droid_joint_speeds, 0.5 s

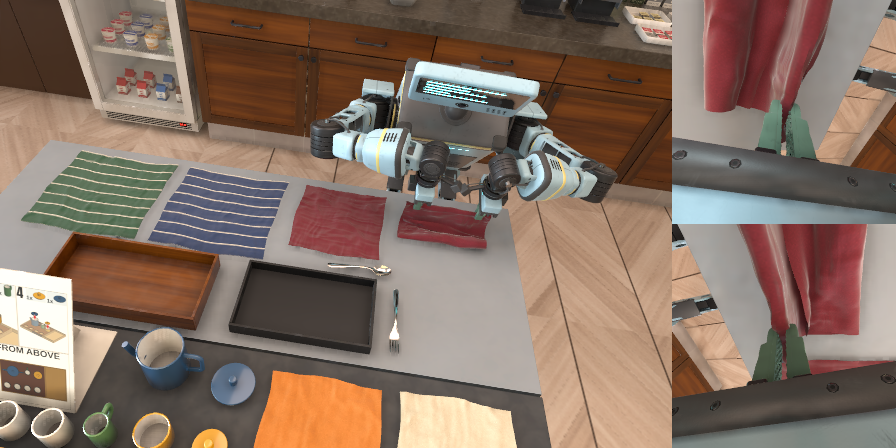R joints 147 26 -84 101 -62 102 -11, 466 -84 73, -20 0 -98, 98 0 -20, 7. L joints 144 28 -82 101 117 -105 -11, 469 98 72, -22 1 -98, -98 0 22, 7. Torso joints 163. Base. Camera 1478 -282 1010, -69 -2 -73, -12 99 9

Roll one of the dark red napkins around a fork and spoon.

[0.02, -0.14, -0.10, -0.51, 0.16, 0.17, -0.32, 0.94, 0.09, -0.14, -0.19, -0.50, 0.19, -0.10, -0.32, 0.94, -0.004, 0.000, 0.000, 0.000]
